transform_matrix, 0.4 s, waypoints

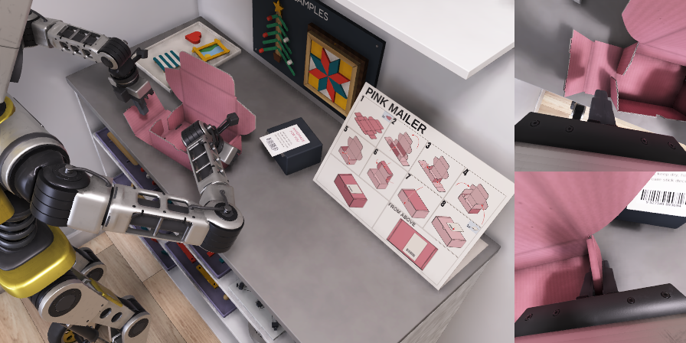R 517 -135 27, 56 9 -83, 14 -99 -1, 9. L 417 111 101, 17 -4 -99, 14 -99 6, 0. Base. Camera -92 -868 1090, 45 46 -77, 71 -70 -1
right matrix: 0.819 0.137 0.557 0.517 0.106 -0.990 0.088 -0.135 0.564 -0.013 -0.826 0.027; gripper: 0.009
left matrix: 0.977 0.135 0.166 0.417 0.143 -0.989 -0.037 0.111 0.159 0.059 -0.986 0.101; gripper: 0.000
base: 0.000 0.000 0.000

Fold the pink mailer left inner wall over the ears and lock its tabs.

right matrix: 0.822 0.127 0.555 0.517 0.102 -0.992 0.076 -0.139 0.560 -0.006 -0.828 0.017; gripper: 0.000
left matrix: 0.978 0.135 0.158 0.426 0.141 -0.990 -0.026 0.082 0.153 0.048 -0.987 0.056
